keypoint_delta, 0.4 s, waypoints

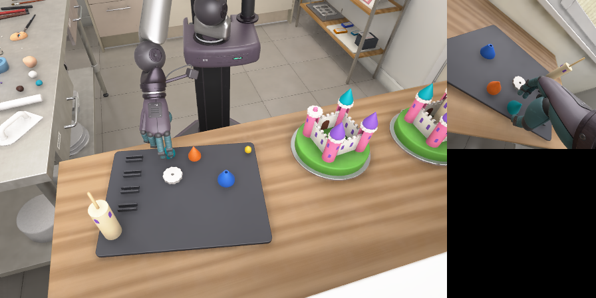R -161 629 557, 0 100 0, 9 0 -100, 46, tips 15 16 124, 24 77 125, 6 78 125, -10 40 66, -21 39 59. Camera 678, -1 76 65, 100 1 0

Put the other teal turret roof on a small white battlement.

R500526500499500500501500500t500499500i500501500m500500500r500500499l500500500
